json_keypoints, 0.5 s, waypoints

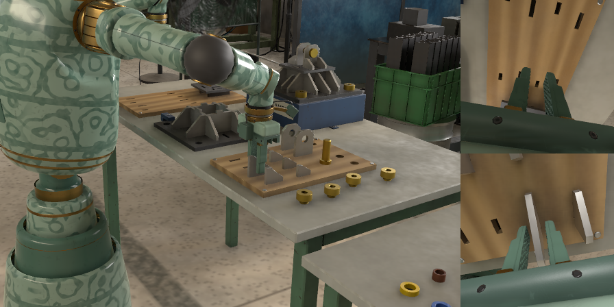R 372 -394 859, 0 0 -100, 0 -100 0, 23. L 456 328 981, 0 0 -100, 0 100 0, 20. Base. Camera -385 -1453 1376, 51 79 -35, 85 -53 2
{"right": {"points": [372.6, -393.7, 978.8, 372.4, -372.4, 858.8, 372.5, -415.1, 858.8]}, "left": {"points": [456.3, 327.9, 1101.3, 456.3, 347.4, 981.2, 456.5, 307.9, 981.3]}, "base": [0.0, 0.0, 0.000]}

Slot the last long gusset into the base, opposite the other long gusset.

{"right": {"points": [371.8, -393.8, 978.6, 372.3, -383.5, 858.6, 372.4, -403.5, 858.5]}, "left": {"points": [456.4, 327.9, 1101.1, 456.4, 347.5, 981.1, 456.5, 307.9, 981.2]}, "base": [0.0, 0.1, 0.000]}
